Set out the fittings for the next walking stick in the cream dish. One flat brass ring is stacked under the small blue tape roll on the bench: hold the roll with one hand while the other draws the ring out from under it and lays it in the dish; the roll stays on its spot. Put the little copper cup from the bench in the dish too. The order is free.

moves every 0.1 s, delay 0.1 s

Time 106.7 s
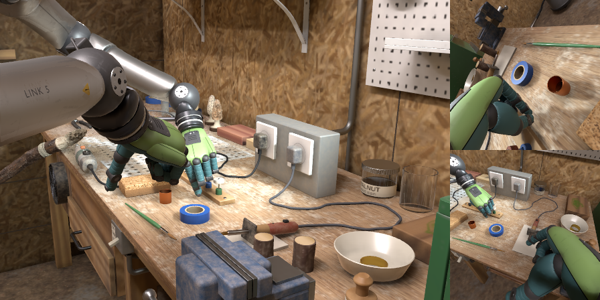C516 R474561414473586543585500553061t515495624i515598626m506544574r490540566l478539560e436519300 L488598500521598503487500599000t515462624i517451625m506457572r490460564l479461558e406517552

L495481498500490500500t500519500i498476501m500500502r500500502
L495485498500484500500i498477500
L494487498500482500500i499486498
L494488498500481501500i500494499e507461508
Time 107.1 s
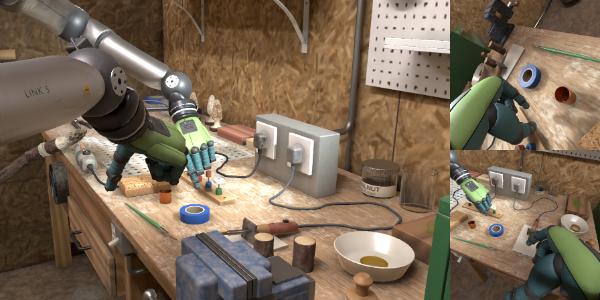C516 R474561414473586543585500553061t515495624i515598626m506544574r490540566l478539560e436519300 L485590500520598506470500596021t515479624i515429626m506457574r490460566l479461559e406502556

L493489497500482501500e497478504
L492489496500482500500e478504501
L490490497500481500500
L490492497500481500500
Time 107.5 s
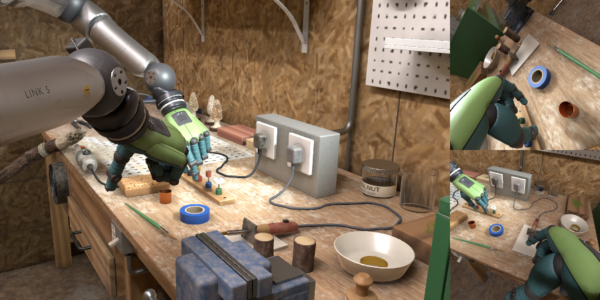C516 R474561413473586543585500553061t515495624i515598626m506544574r490540566l478539560e436519300 L482585498517598511446500584025t515481624i515425626m506457574r490460566l479461559e398502557

L489496497500481500500
L488498496501481500500
L487500496501481500500
L487501495500482500500
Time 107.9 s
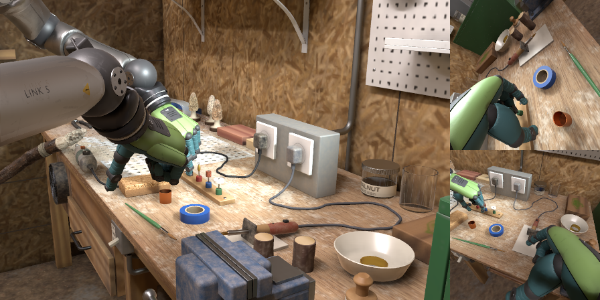C516 R474561414473586543585500553061t515495624i515598626m506544574r490540566l478539560e436519300 L477583497514598516424500565025t515481624i515425626m506457574r490460566l479461559e382519550

L487501495500482500500
L488501495500482500500
L487502496500487500500
L488502496501493500500
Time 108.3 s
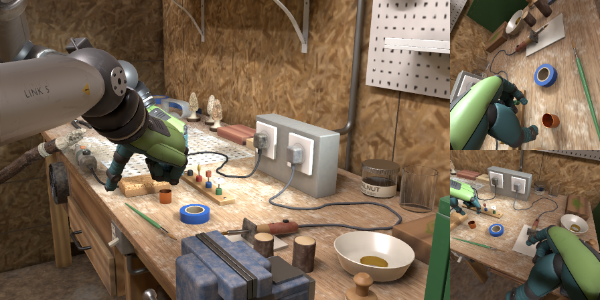C516 R474561413473586543585500553061t515495624i515598626m506544574r490540566l478539560e436519300 L471584495509598518410500543025t515481624i515425626m506457574r490460566l479461559e371531539

L492502497
L497501499
hold
hold
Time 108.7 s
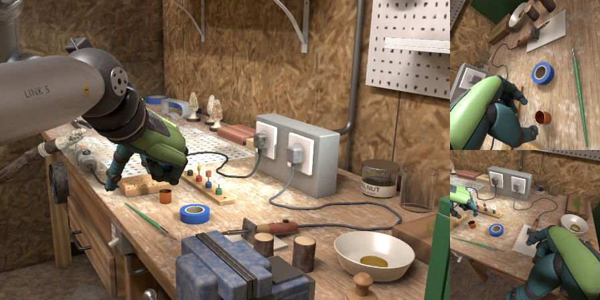C516 R474561413473586543585500553061t515495624i515598626m506544574r490540566l478539560e436519300 L468585494508598519408500539025t515481624i515425626m506457574r490460566l479461559e369532538

L501510501
L502520502
L502526502
L502526503
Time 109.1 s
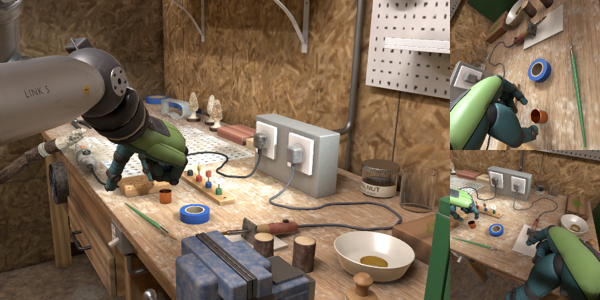C516 R474561414473586543585500553061t515495624i515598626m506544574r490540566l478539560e436519300 L469592495508598520408500539025t515481624i515425626m506457574r490460566l479461559e369535536

L501521502
L501514501
hold
L500502500
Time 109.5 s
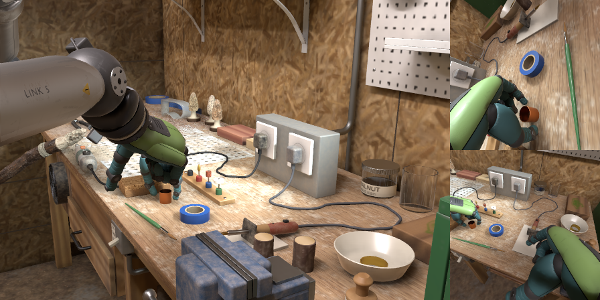C516 R474561414473586543585500553061t515495624i515598626m506544574r490540566l478539560e436519300 L469598495508598520408500539025t515481624i515425626m506457574r490460566l479461559e368537534

hold
Lt501494500i500506500
hold
Lt500495500i500507500
Lt500496500i500507500
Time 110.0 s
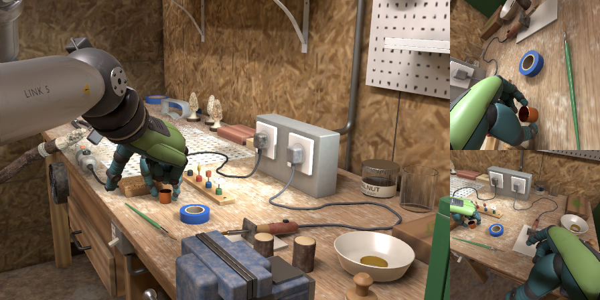C516 R474561414473586543585500553061t515495624i515598626m506544574r490540566l478539560e436519300 L469598495508598520408500539019t515477624i515430626m506457574r490460566l479461559e368537534

Lt500496500i500507500
Lt500496500i500507500
Lt500498500i500504499
Lt500494498i501508497m500500499r500500499l500500499
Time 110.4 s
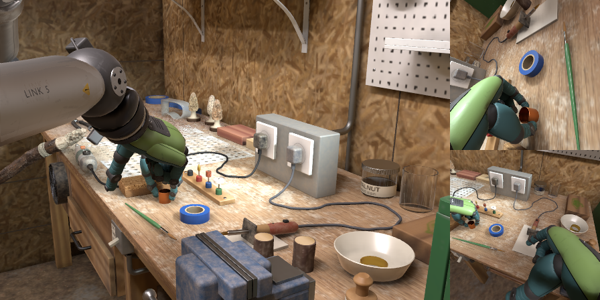C516 R474561413473586543585500553061t515495624i515598626m506544574r490540566l478539560e436519300 L469598495508598520408500539014t515474625i515436627m506457574r490460566l479461559e368537534

Lt501489497i502511496m500500497r500500497l501500497
Lt501487496i502512496
Lm500500497r500500497l501499497
Lt501487497m500500497r500500497l501500497
